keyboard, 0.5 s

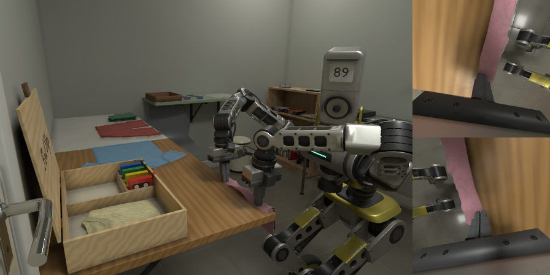R 70 409 904, 5 99 -9, -90 0 -44, 1. L 161 409 740, -5 99 9, 89 0 45, 0. Base. Camera 423, 0 27 96, 100 -1 0

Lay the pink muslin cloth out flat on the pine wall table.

R> a20 r1 s10 z5 L> a20 r1 s10
